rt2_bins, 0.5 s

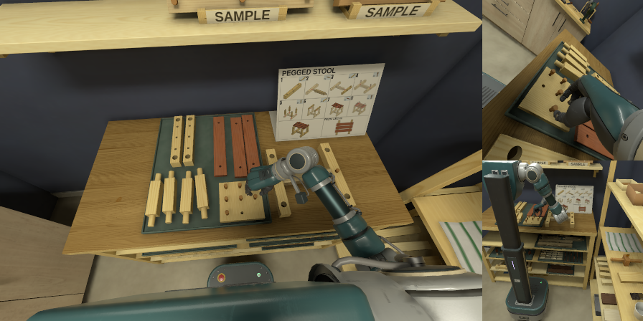R 368 -78 938, 0 7 -100, -1 100 7, 13, tips 15 27 125, 15 66 126, 6 44 75, -10 40 66, -21 39 60. Base. Head -4 59. Camera 120 -9 1583, 51 -3 -86, -7 -100 0

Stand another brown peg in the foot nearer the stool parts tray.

0 128 128 114 128 128 128 220 128 128 128 128 128 128 128 128 128 128 128 128 128 128 128 128 128 128 128 128
